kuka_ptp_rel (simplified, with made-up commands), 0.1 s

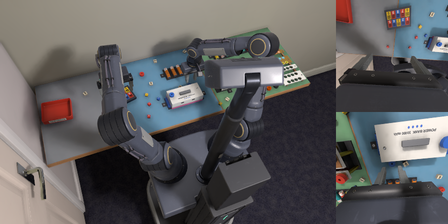R joints -7 32 13 102 -31 58 38, 447 -121 67, 0 0 -100, 1 100 0, 33. L joints -22 0 -15 99 -20 83 9, 369 268 237, 0 0 -100, 0 -100 0, 110. Torso joints 429. Base. Camera -326 335 1202, 47 -21 -86, -35 -94 4

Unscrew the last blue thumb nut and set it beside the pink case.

R: PTP_REL {A1 -3.35, A2 -0.68, A3 -1.55, A4 -0.27, A5 1.64, A6 1.09, A7 10.22}
R: GRIP(36.4)
